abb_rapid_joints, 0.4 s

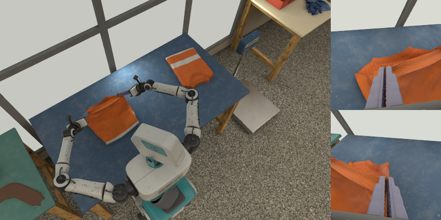R joints 93 44 -100 79 -65 30 6, 687 -132 122, 55 61 -57, 42 -80 -44, 6. L joints 95 47 -102 82 -68 29 10, 680 152 124, 58 -58 -57, -39 -81 43, 3. Torso joints 273. Base. Camera -288 250 1684, 38 -31 -87, -60 -80 3
T_ROB_R: MoveAbsJ [93.1,43.6,-100.1,78.7,-64.6,30.0,5.7], vmax, fine, tool0;
T_ROB_R: g_MoveTo 5.8;
T_ROB_L: MoveAbsJ [94.6,47.0,-101.7,82.3,-67.7,28.8,9.9], vmax, fine, tool0;
T_ROB_L: g_MoveTo 3.1;
Set_torso [273.0];
Set_base [0.0,0.0,0.0];

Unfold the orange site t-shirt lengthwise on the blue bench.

T_ROB_R: MoveAbsJ [89.5,41.6,-97.3,73.1,-58.7,32.6,5.5], vmax, fine, tool0;
T_ROB_R: g_MoveTo 7.4;
T_ROB_L: MoveAbsJ [91.8,46.0,-99.1,78.7,-62.6,30.9,9.0], vmax, fine, tool0;
T_ROB_L: g_MoveTo 0.8;
Set_base [-0.1,0.0,0.0];
